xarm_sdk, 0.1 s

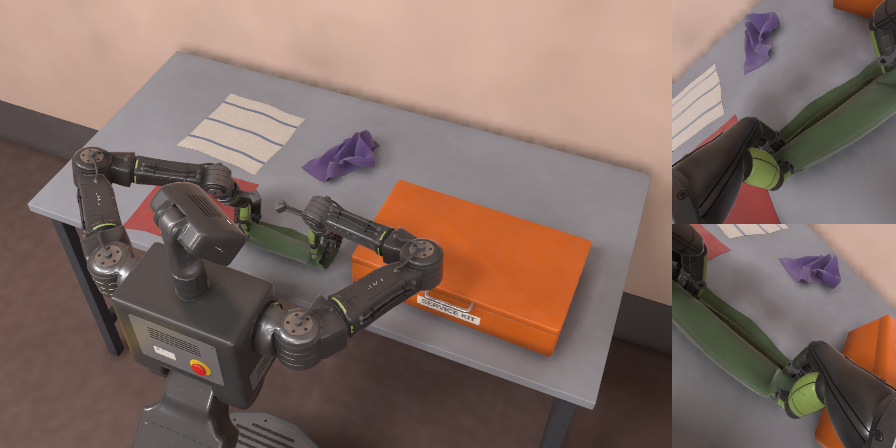R 447 -55 37, -26 5 -96, 96 11 -25, 0, tips 17 34 123, 21 50 125, 4 44 124, -12 47 122, -28 85 110. L 451 148 33, -26 -6 -96, -96 10 25, 1, tips 20 -37 124, 22 -55 125, 4 -49 127, -13 -47 122, -28 -49 109. Base. Camera -691 -660 1562, 61 29 -74, 41 -91 -2
right.set_servo_cartesian([447.2, -54.7, 36.8, -165.3, -4.3, 95.2])
right.set_gripper_position(0)
right.move_thumb(17.5, 34.3, 122.6)
right.move_index(20.9, 49.5, 125.4)
right.move_middle(3.5, 44.1, 124.0)
right.move_ring(-12.3, 46.9, 121.7)
right.move_little(-27.8, 85.5, 109.8)
left.set_servo_cartesian([451.2, 148.4, 33.1, 165.2, -5.1, -94.8])
left.set_gripper_position(5)
left.move_thumb(20.1, -36.6, 123.6)
left.move_index(21.8, -55.1, 124.9)
left.move_middle(4.1, -49.2, 126.7)
left.move_ring(-12.7, -46.8, 121.8)
left.move_little(-28.0, -48.6, 109.4)
base.move(0.0, 0.0, 0.0)

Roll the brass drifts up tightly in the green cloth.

right.set_servo_cartesian([443.9, -52.7, 33.7, -165.2, -4.6, 95.2])
right.move_thumb(19.6, 66.0, 107.1)
right.move_index(18.2, 26.7, 113.8)
right.move_middle(5.3, 36.6, 119.4)
right.move_ring(-12.3, 47.6, 121.7)
right.move_little(-27.8, 85.5, 109.7)
left.set_servo_cartesian([448.2, 146.5, 31.2, 165.2, -5.4, -94.9])
left.set_gripper_position(0)
left.move_thumb(20.7, -72.4, 104.5)
left.move_index(19.7, -36.7, 116.2)
left.move_middle(5.2, -35.3, 118.8)
left.move_ring(-12.7, -46.7, 121.8)
left.move_little(-27.9, -48.6, 109.4)
